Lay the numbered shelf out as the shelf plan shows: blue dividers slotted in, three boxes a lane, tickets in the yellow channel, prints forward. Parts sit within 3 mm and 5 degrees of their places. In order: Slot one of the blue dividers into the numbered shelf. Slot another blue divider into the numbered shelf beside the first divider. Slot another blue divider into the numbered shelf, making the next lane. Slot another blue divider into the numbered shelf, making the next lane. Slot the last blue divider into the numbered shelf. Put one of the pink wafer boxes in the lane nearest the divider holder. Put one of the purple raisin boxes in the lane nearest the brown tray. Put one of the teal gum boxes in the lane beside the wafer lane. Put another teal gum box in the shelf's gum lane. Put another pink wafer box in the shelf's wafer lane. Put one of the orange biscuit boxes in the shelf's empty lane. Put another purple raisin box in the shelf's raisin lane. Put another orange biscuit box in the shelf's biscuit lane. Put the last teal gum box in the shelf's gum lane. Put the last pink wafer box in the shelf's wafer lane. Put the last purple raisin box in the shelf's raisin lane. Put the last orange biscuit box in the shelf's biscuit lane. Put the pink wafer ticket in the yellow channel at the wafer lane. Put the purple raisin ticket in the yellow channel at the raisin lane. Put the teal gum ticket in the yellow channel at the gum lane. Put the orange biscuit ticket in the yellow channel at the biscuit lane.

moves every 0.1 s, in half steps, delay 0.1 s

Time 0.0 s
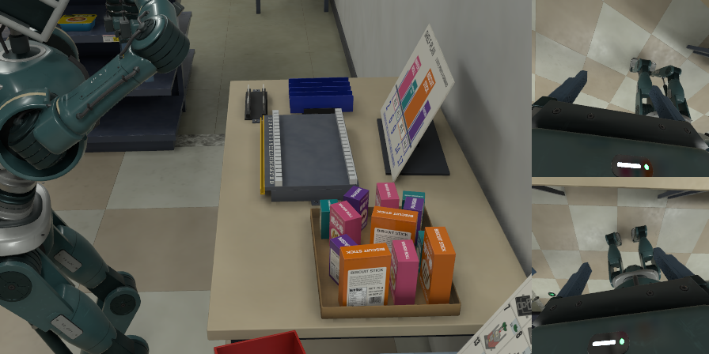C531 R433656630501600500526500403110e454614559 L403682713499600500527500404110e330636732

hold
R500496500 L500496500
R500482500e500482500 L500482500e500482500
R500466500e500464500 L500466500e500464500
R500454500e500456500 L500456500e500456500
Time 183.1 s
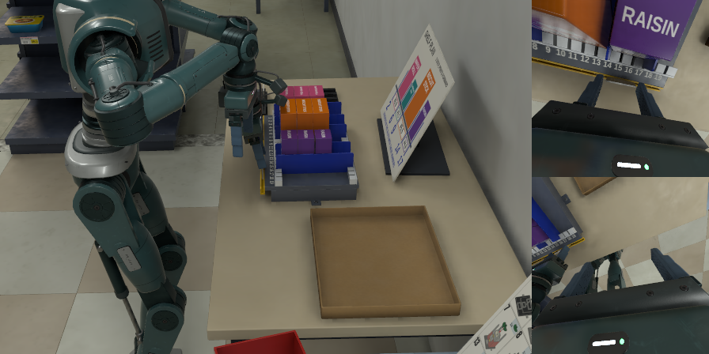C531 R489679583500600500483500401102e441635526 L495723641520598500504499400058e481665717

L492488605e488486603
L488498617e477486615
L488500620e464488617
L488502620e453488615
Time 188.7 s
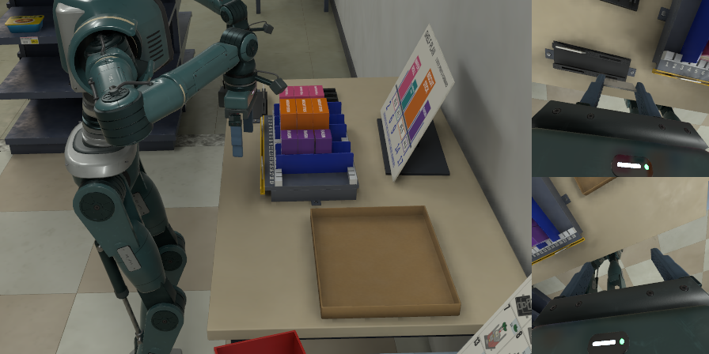C531 R489679583500600500483500401102e441635526 L488712736520598500501499400053e426645790

L518500381e612524448
L517500379e613520432
L515500381e605522423
L515500381e599522411
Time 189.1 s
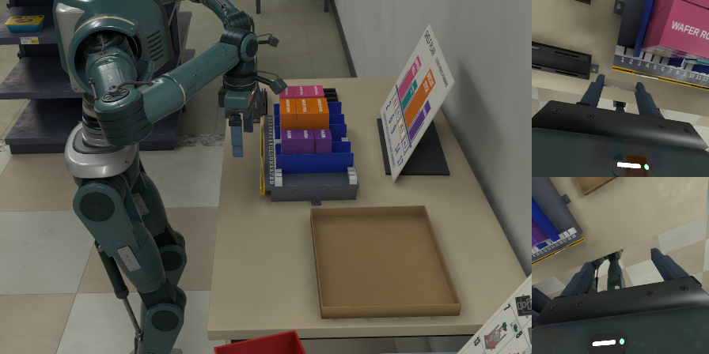C531 R489679583500600500483500401102e441635526 L491712709520598499501499400053e451650779

L517508387e585522408
L516520397
L510532426
L503540466
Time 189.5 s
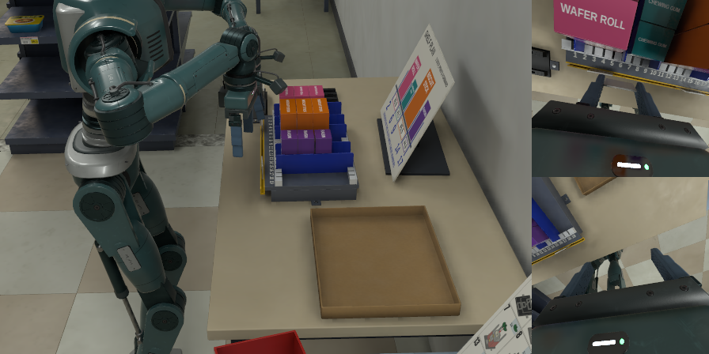C531 R489679583500600500483500401102e441635526 L495714684519598499501499400053e470655759

L503534493
L500516500
L498504501
hold
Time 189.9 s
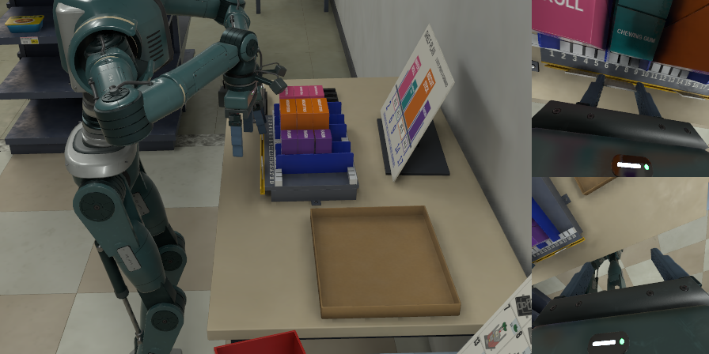C531 R489679583500600500484500401102e441635526 L495721680520598499501499400053e472660754

hold
L500506500
L500512500501500502500
L500516500
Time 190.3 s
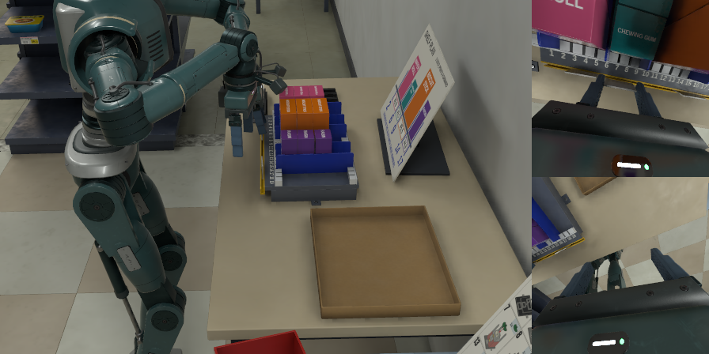C531 R489679583500600500483500401102e441635526 L495721680520598499501499400053e472660755

L500516500
L500514500
L500514500500498500500
L500516500500494500500
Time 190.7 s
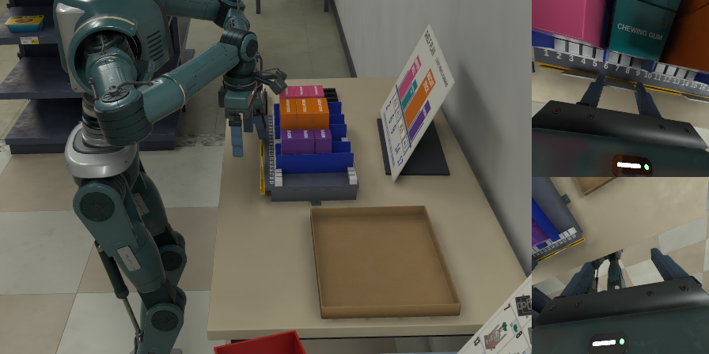C531 R489679583500600500483500401102e441635526 L495725680519598499501499400053e471662754

L500516500500492500500
L500512500
hold
hold
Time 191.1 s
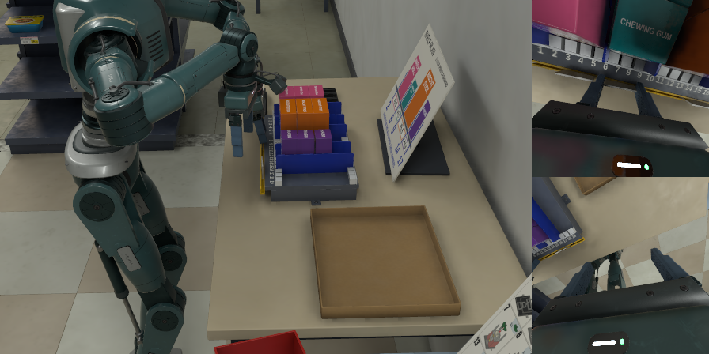C531 R489679583500600500483500401102e441635526 L495728680519598500505499400053e471663753

hold
L498500501500498500510
L500500500500498500505
L500500500500500500500
hold
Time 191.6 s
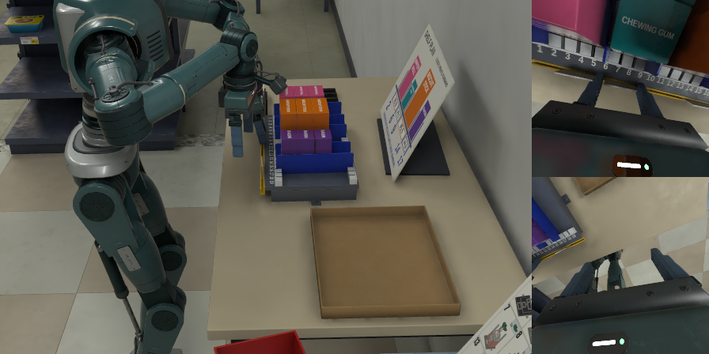C531 R489679583500600500483500401102e441635526 L495728680519598500505499400058e471664753

L500490500
L500474500
L500462517e498474518
L501462548e482468544
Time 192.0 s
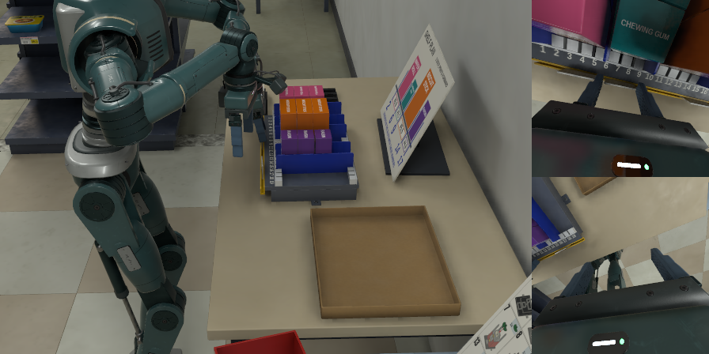C531 R489679583500600500483500401102e441635526 L495725680519598500505499400058e471662754

L501472579e460470569
L498488603e437474585
L499498615500502500500e422474588
L499500619e413474582
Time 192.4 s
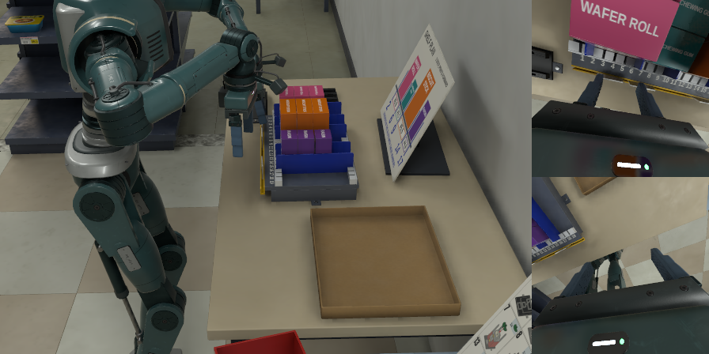C531 R489679583500600500483500401102e441635526 L495719696519598500505499400058e463656768

L499500619500502500500e409472572
L500500616
L501500618
L499500619
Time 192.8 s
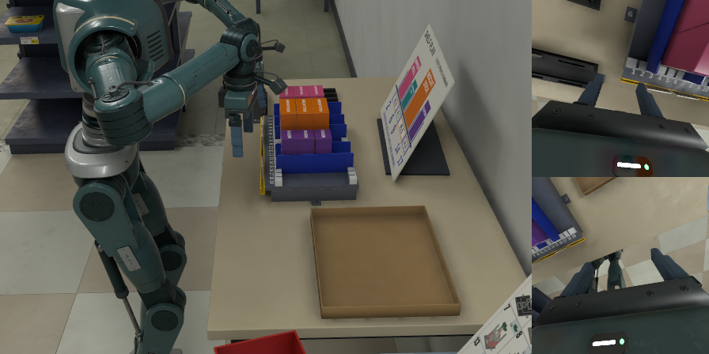C531 R489679583500600500483500401102e441635526 L495719722520598499503499400058e443650784

L499500619500502500500
L500500621
L500502616
L501504611502502499500
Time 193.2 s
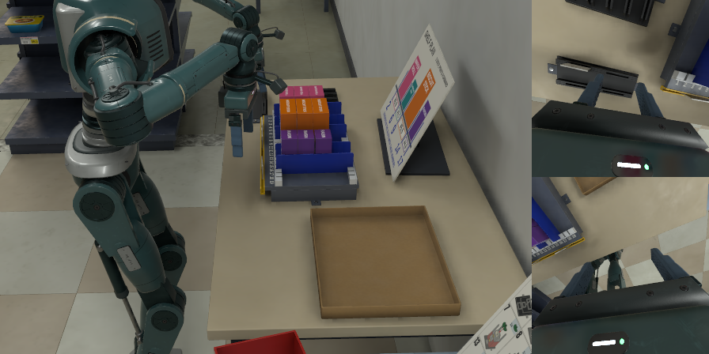C531 R489679583500600500483500401102e441635526 L495719749520598499503499400058e425645791

L501510589
L500522556
L501524526
L500512507
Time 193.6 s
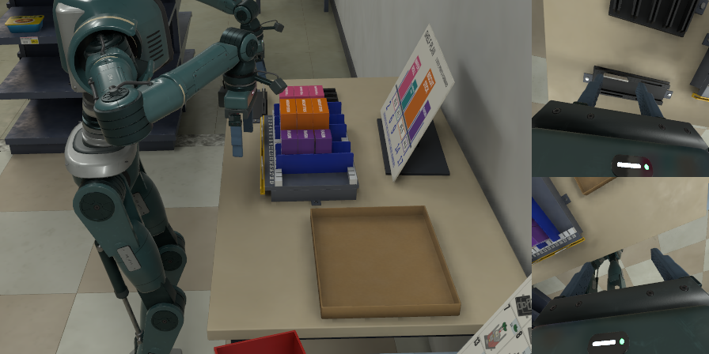C531 R489679583500600500483500401102e441635526 L495722768520598499502499400058e417644792

hold
hold
hold
L500512500
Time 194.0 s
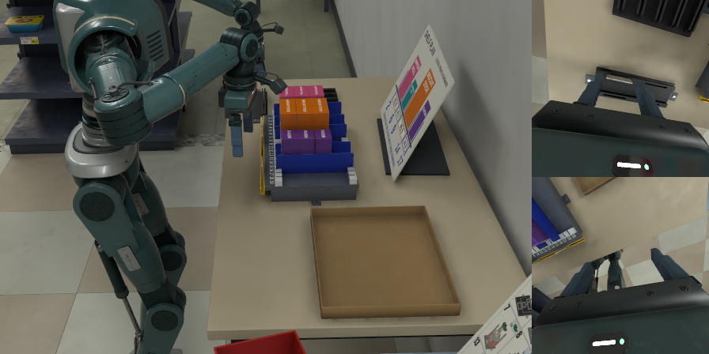C531 R489679583500600500483500401102e441635526 L495724769520598500502499400058e417644792

L500526500
L500532500
L502532499
L499532498
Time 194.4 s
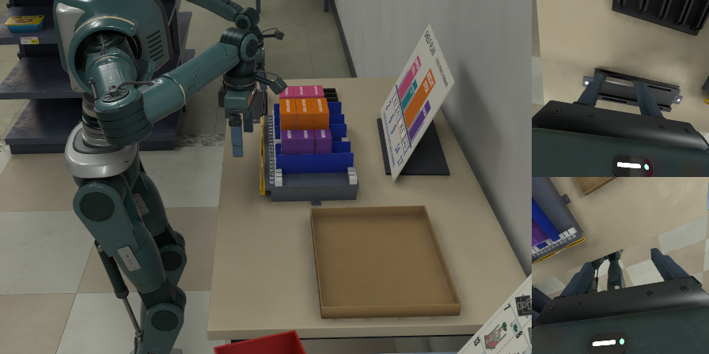C531 R489679583500600500483500401102e441635526 L495729769520598500502499400058e418645792

L500526500
L500514500
hold
hold
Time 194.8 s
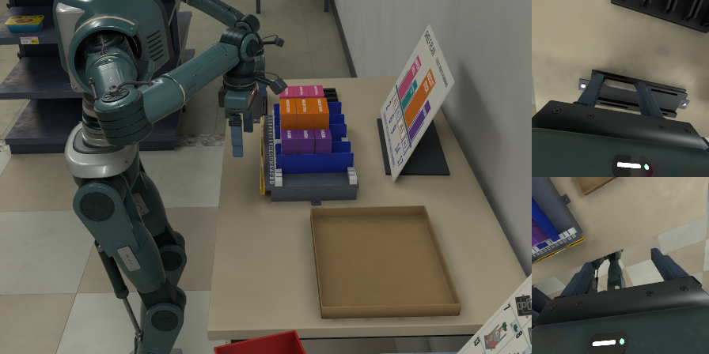C531 R489679583500600500483500401102e441635526 L495734769520598500502499400058e420647791

L500500500500500500492
hold
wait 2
L500496500
L500478500
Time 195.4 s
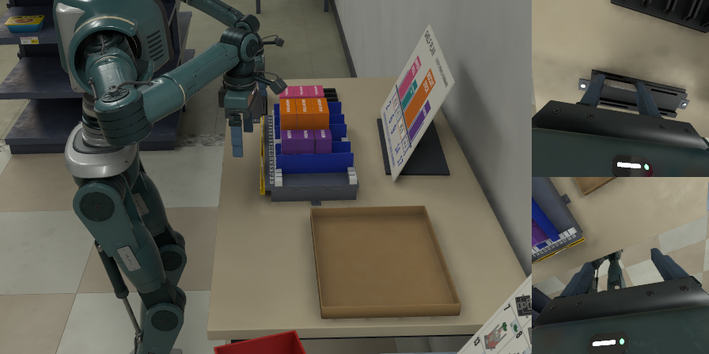C531 R489679583500600500483500401102e441635526 L495734769520598500502499400053e420647791

L500454500
L498422497
L498404487
L500426447e506486501
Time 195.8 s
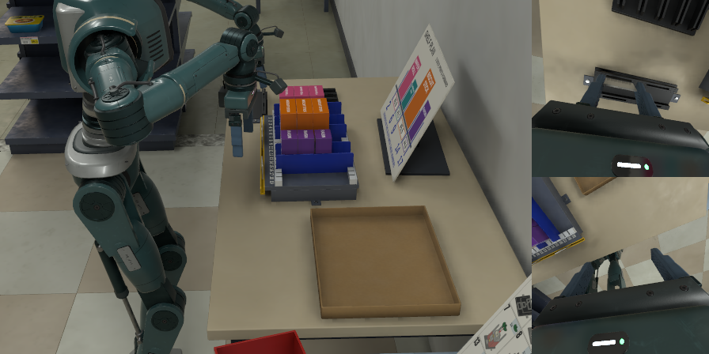C531 R489679583500600500483500401102e441635526 L495723768520598500502499400053e417644792

L501462402e534498496
L501486381e561504490
L500496376e574510484
L502498375e580516479
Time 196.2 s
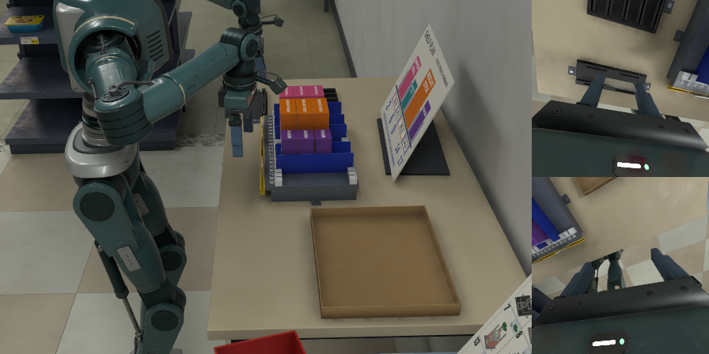C531 R489679583500600500483500401102e441635526 L495713750520598500502500400053e423643791

L501502374
L500502376
L502500375
L501500374
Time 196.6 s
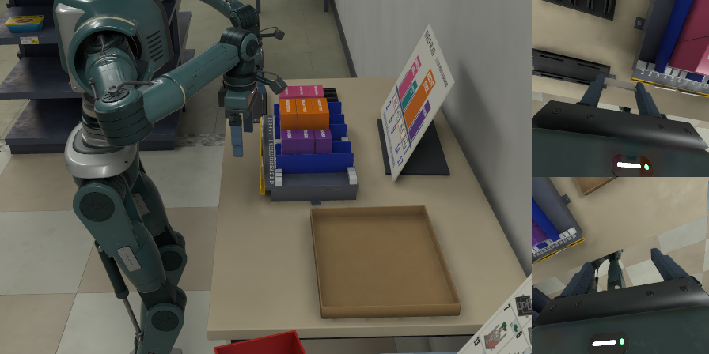C531 R489679583500600500483500401102e441635526 L495712723520598500502499400053e442647784

L501502374
L501500374e595520408
L501500374e588512401
L501500374500502500500
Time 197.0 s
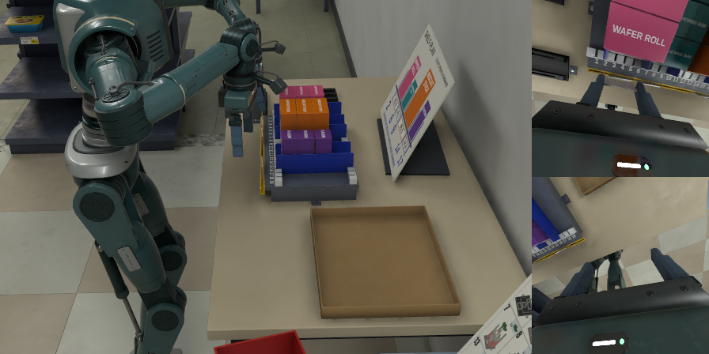C531 R489679583500600500483500401102e441635526 L495712695520598500502499400053e464653767

L500502376
L500512384
L500524398
L500538440
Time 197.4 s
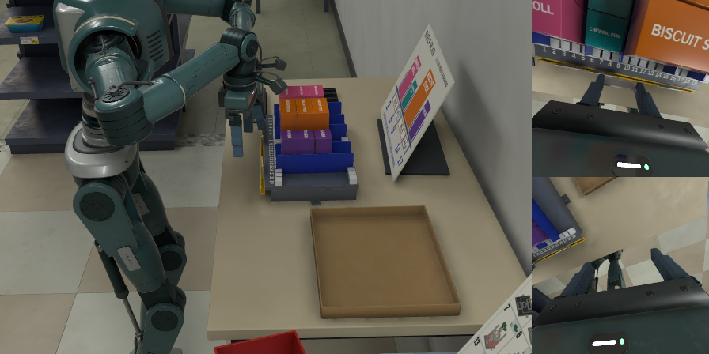C531 R489679583500600500483500401102e441635526 L495713668519598500501500400053e479656743

L501542480e501518480
L503528501e497508499
L501510502
hold
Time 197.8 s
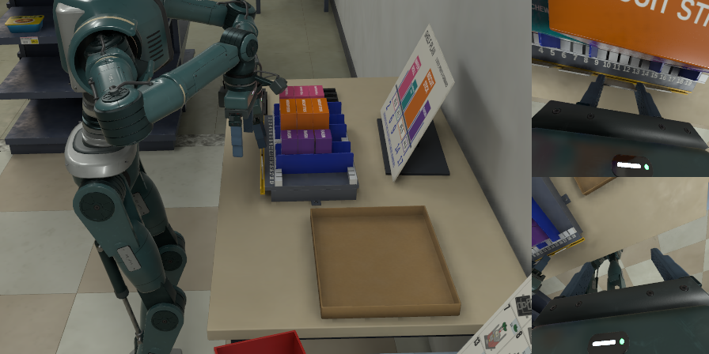C531 R489679583500600500483500401102e441635526 L495721660519598500501499400053e480660735

hold
L498506501
L498512501498498501500
L500514500
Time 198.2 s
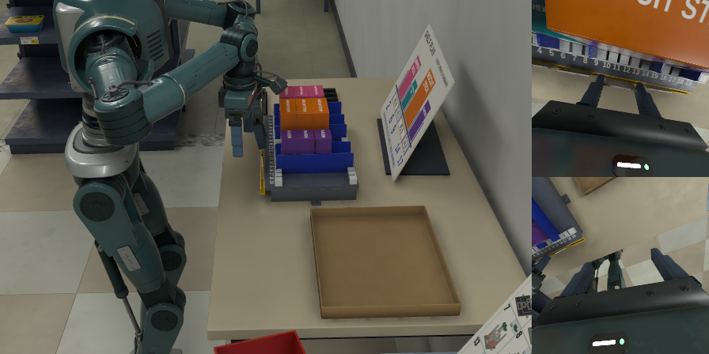C531 R489679583500600500483500401102e441635526 L495721660520598499501499400053e480661735

L500514500
L500514500
L500516500
L500516500499496498500
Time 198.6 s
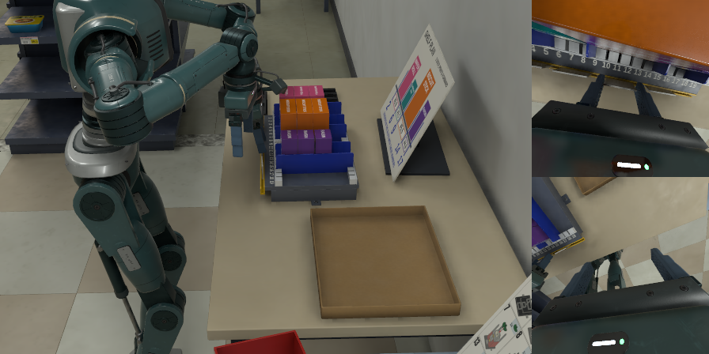C531 R489679583500600500483500401102e441635526 L495724660519598499502499400053e479662735

L500516500500492500500
L500510500500494500500
hold
hold
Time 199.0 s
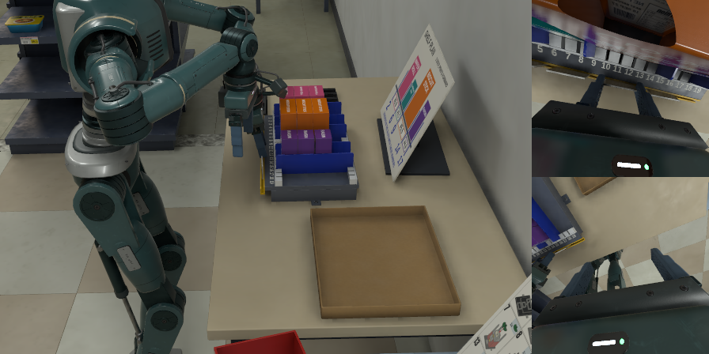C531 R489679583500600500483500401102e441635526 L495727660519598500505498400053e479664735

L498500501500500500510
L498500501500500500505
L500500500
hold
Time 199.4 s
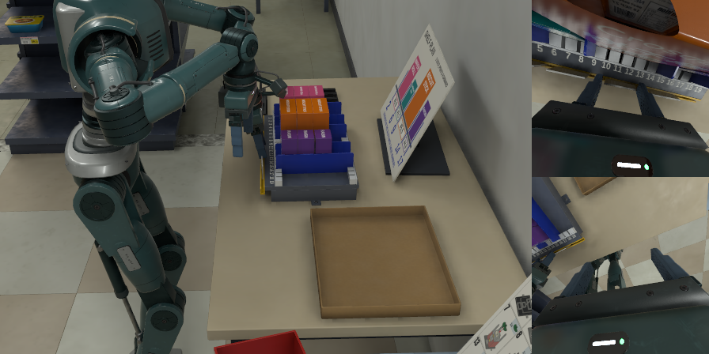C531 R489679583500600500483500401102e441635526 L495728660520598499505498400062e479664735

L500498500
L500482500
L498464501
L488442511
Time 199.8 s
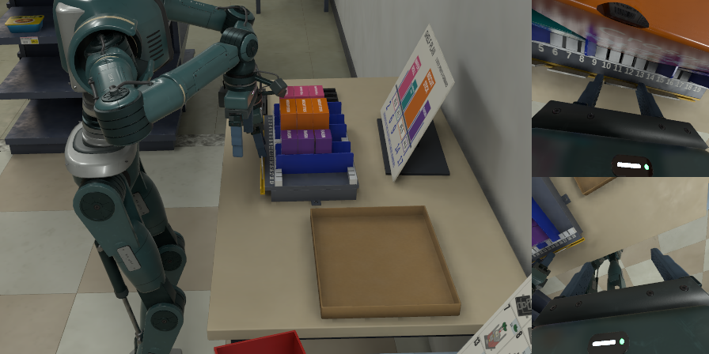C531 R489679583500600500483500401102e441635526 L495726660520598499505498400058e479664735

L475426520501502502500e506460523
L461420532501504502500e503456532
L454424539502504499500e498460536
L462440533502504499500
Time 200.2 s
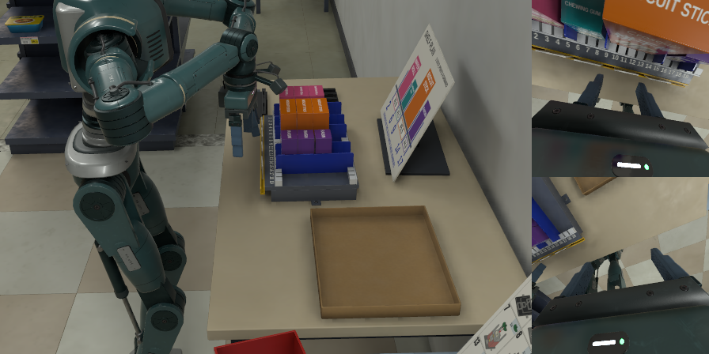C531 R489679583500600500483500401102e441635526 L490711664519598499504498400058e480656740

L475462520
L488482511501502502500
hold
L498500501
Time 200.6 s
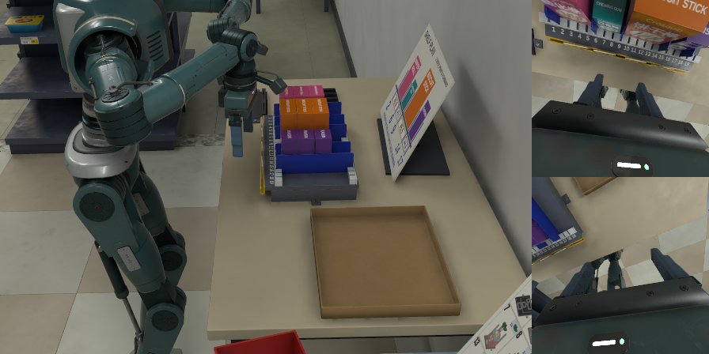C531 R489679583500600500483500401102e441635526 L484702669520598499502499400058e479652745

hold
hold
hold
hold
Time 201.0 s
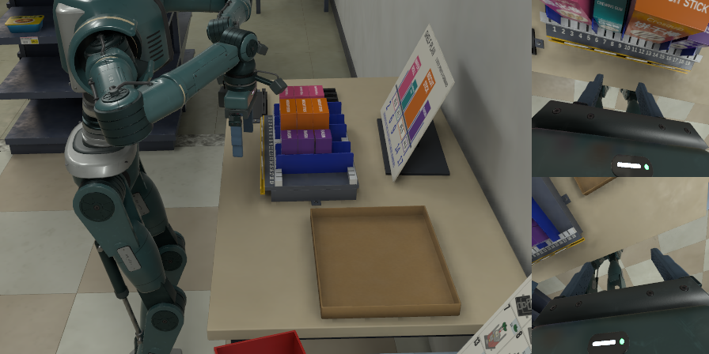C531 R489679583500600500483500401102e441635526 L484701669520598499501499400058e479651745

hold
hold
hold
hold
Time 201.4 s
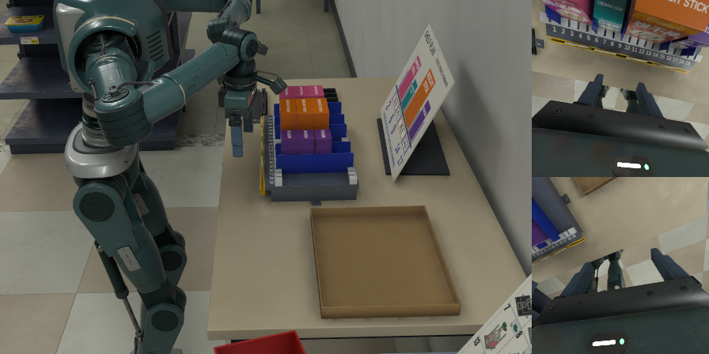C531 R489679583500600500483500401102e441635526 L484702669520598500501499400058e479652745

done
